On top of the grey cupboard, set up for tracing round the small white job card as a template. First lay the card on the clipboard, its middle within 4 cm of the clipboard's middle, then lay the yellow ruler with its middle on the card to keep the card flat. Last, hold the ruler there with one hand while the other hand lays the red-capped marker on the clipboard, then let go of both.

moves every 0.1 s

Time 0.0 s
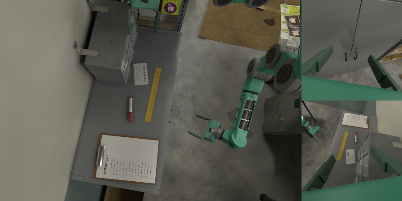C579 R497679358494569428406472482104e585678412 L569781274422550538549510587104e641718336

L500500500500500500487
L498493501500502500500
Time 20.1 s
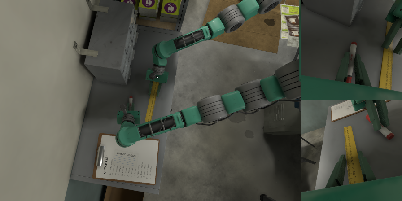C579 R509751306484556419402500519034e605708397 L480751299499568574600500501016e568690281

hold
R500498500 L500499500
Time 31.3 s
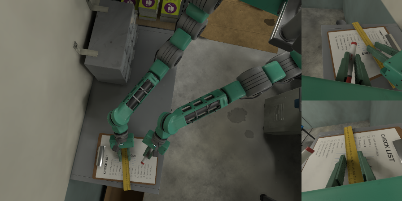C579 R475749222509556417401500490033e528708348 L500739227461568438415500553016e609681308

L492523487
L495525491
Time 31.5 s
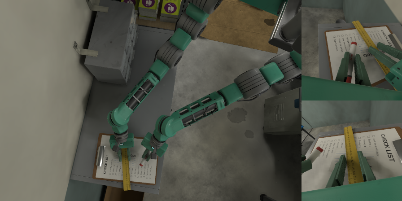C579 R475749222509556417401500490033e528708348 L499743225461568438415500553016e606681306

L497521495
L499515499
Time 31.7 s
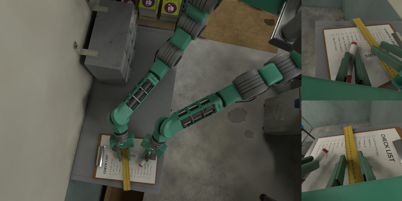C579 R475749222509556417401500490033e528708348 L498748224461568438415500553016e605682305

L500511500
L500505500
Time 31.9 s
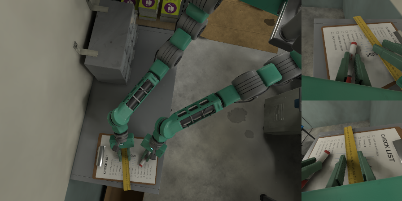C579 R475749222509556417401500490033e528708348 L498750224461568438415500553016e605683305

hold
L500500500
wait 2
L500500501500500500516
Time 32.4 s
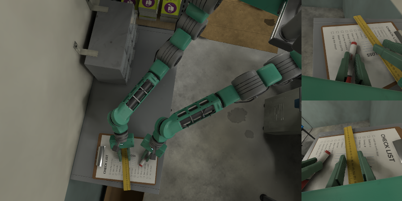C579 R475749222509556417401500490033e528708348 L498750224461568438415500553016e604683305

hold
hold
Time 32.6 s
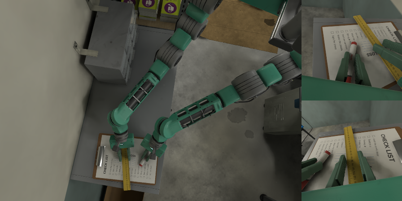C579 R475749222509556417401500490033e528708348 L498750224461568438415500553016e604683305

hold
hold
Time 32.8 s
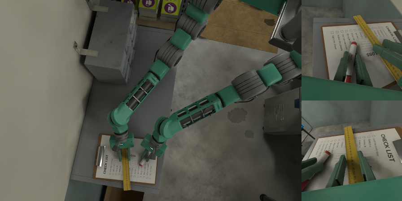C579 R475749222509556417401500490033e528708348 L498750224461568438415500553023e604683305

hold
hold
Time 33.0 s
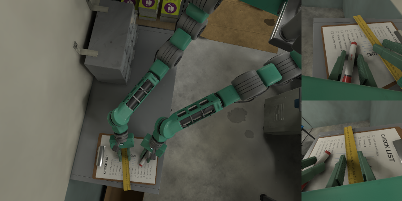C579 R475749222509556417401500490033e528708348 L498750224461568438415500553032e604683305

hold
L501495500
L501486501e505504503
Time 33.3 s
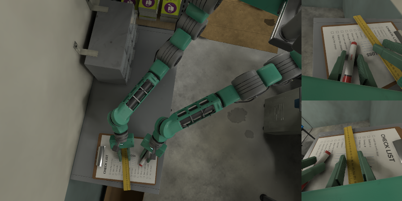C579 R475749222509556417401500490033e528708348 L498750224461568438415500553032e605683305

Re500501500 L503476504e510512506
L506470510e514518510
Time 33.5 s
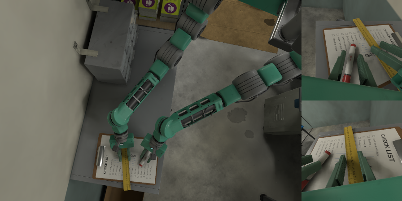C579 R475749222509556417401500490033e528708348 L498747224461568438415500553032e606685306

Re500499500 L511467516e518522513
L515467523e521519516
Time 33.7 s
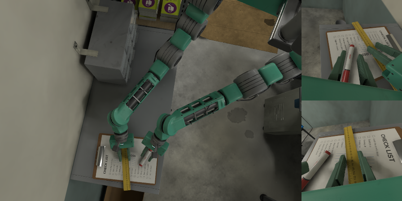C579 R475749222509556417401500490033e528708348 L500740227461568438415500553032e610689308

L518471528e522516518
L519477530
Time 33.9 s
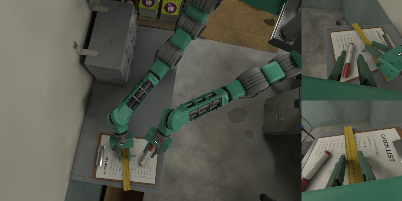C579 R475749222509556417401500490033e528707348 L504732233461568438415500553032e615692312

L518485527
L516491523
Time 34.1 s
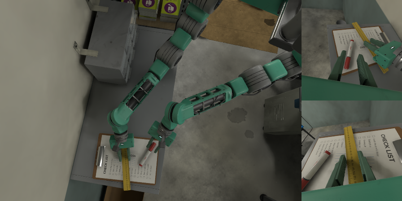C579 R475749222509556417401500490033e528707348 L507730237461568438415500553032e619695315

L511495517
L506499509
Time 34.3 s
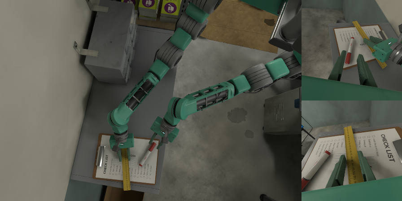C579 R475749222509556417401500490033e528707348 L509728242461568438416500553032e622696317

hold
hold
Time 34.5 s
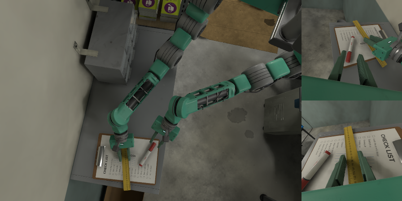C579 R475749222509556417401500490033e528707348 L510728243461568438415500553032e622696318

R500500500500500500510
R500499500500500500512
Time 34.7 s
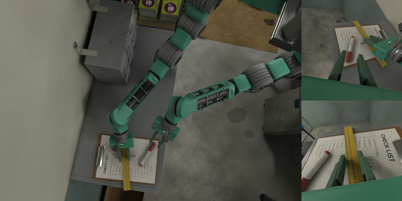C579 R475749222509556417401500490033e528707348 L510728243461568438415500553032e622696318

hold
hold
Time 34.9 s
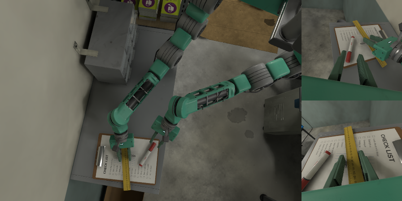C579 R475749222509556417401500490043e528707348 L510728243461568438415500553032e622696318

hold
R501498500
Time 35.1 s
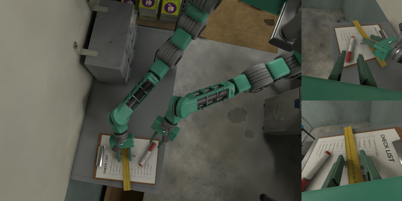C579 R475749222509556417401500490045e528707348 L510728243461568438415500553032e622696318

R500489501
R500478503
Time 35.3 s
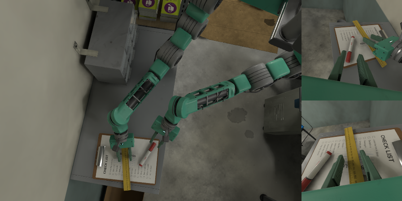C579 R475746222509556417401500490045e529707348 L510728243461568438415500553032e622696318

R498466507
R499462513
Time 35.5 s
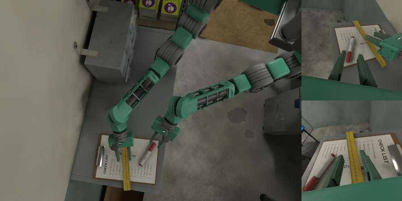C579 R475739224509556417401500490045e529706349 L510728243461568438415500553032e622696318

R498460518
R498462521e503500511
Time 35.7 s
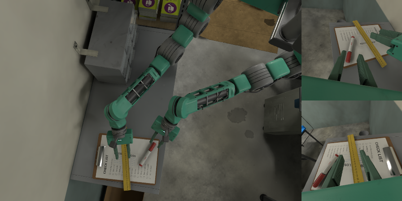C579 R475732228508556417401500490045e530706352 L510728243461568438415500553032e622696318

R498469522e503502511
R498477520e502503510
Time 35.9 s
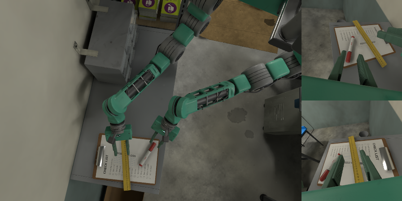C579 R474726232508556417401500490045e530706354 L510728243461568438415500553032e622697318

R499489513
R499496505
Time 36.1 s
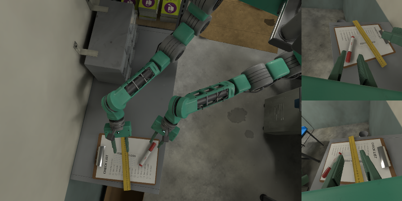C579 R474724234508556417401500490045e531707356 L510728243461568438415500553032e622697318

hold
hold
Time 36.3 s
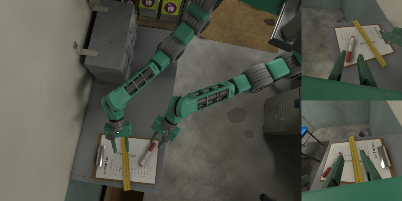C579 R474724234509556417401500490045e531706356 L510728243461568438415500553032e622696318

hold
hold
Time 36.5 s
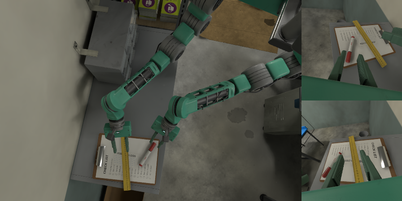C579 R474724234509556417401500490045e531706356 L510728243461568438415500553032e622697318

hold
hold
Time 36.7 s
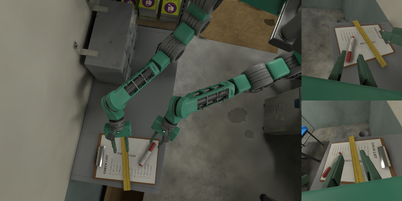C579 R474724234509556417401500490045e531706356 L510728243461568438415500553032e622697318

hold
hold
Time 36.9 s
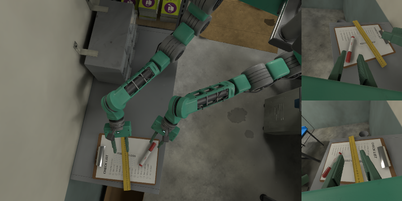C579 R474724234509556417401500490045e531706356 L510728243461568438415500553032e622697318

done
